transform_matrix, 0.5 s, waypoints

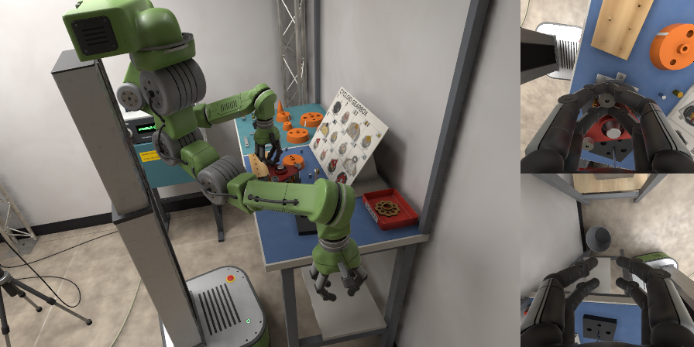R 286 -576 131, 10 -2 -99, -97 24 -10, 25, tips 18 -20 146, 18 21 147, -18 21 147, -18 -20 147. L 376 13 116, -1 0 -100, 100 9 -1, 0, tips 19 4 146, 18 -6 147, -18 -3 146, -18 5 146. Base. Camera 9 -951 759, 27 79 -56, 92 -38 -11
right matrix: -0.240 -0.966 0.099 0.286 -0.971 0.239 -0.016 -0.576 -0.008 -0.100 -0.995 0.131; gripper: 0.025; thumb: 0.018 -0.020 0.146; index: 0.018 0.021 0.147; middle: -0.018 0.021 0.147; ring: -0.018 -0.020 0.147
left matrix: -0.090 0.996 -0.005 0.376 0.996 0.090 -0.002 0.013 -0.002 -0.005 -1.000 0.116; gripper: 0.000; thumb: 0.019 0.004 0.146; index: 0.018 -0.006 0.147; middle: -0.018 -0.003 0.146; ring: -0.018 0.005 0.146
base: 0.000 0.000 0.000

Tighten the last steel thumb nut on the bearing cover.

right matrix: -0.240 -0.966 0.099 0.286 -0.971 0.239 -0.018 -0.575 -0.006 -0.100 -0.995 0.131
left matrix: 0.878 0.478 -0.005 0.376 0.478 -0.878 0.007 0.014 -0.001 -0.008 -1.000 0.117; thumb: 0.019 -0.004 0.142; index: 0.018 0.010 0.140; middle: -0.018 0.008 0.140; ring: -0.018 -0.007 0.140
